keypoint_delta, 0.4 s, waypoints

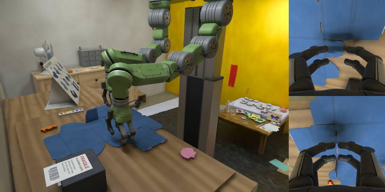R -176 376 894, -5 100 -2, 60 1 -80, 4, tips 18 -10 130, 18 10 131, -18 10 131, -18 -10 131. L -103 397 630, -8 99 12, 61 14 -78, 39, tips 18 28 131, 18 -27 131, -18 -27 131, -18 27 131. Base. Camera 442, -1 34 94, 100 2 0

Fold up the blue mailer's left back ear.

R515507465508501509514501503t500500501i500500500m500500500r500500500 L503500490502501496496500502i500500500m500500500r500500500 B500500500
